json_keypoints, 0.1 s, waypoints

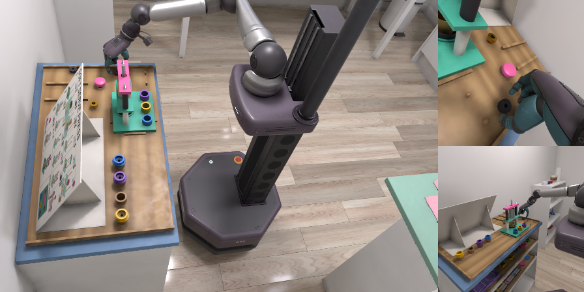R 542 -262 44, 0 0 -100, 91 42 0, 28, tips 15 17 124, 15 76 126, 6 43 74, -10 40 66, -21 39 59. Base. Camera 546 880 1116, -25 -55 -79, -97 19 17
{"arm": {"points": [542.3, -262.0, 163.6, 520.5, -272.3, 43.7, 563.7, -252.1, 43.6], "thumb": [15.0, 17.1, 124.2], "index": [15.5, 76.3, 125.6], "middle": [6.2, 43.4, 74.4], "ring": [-9.7, 40.0, 65.8], "little": [-21.4, 39.1, 59.3]}, "base": [0.0, 0.0, 0.000]}

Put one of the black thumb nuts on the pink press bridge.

{"arm": {"points": [541.9, -262.2, 152.8, 520.0, -272.7, 32.8, 563.4, -252.4, 32.7], "thumb": [15.0, 16.8, 124.2], "index": [15.5, 76.5, 125.6], "middle": [6.2, 43.4, 74.5], "ring": [-9.7, 40.0, 65.9], "little": [-21.2, 39.1, 59.4]}, "base": [-0.3, 0.4, 0.000]}
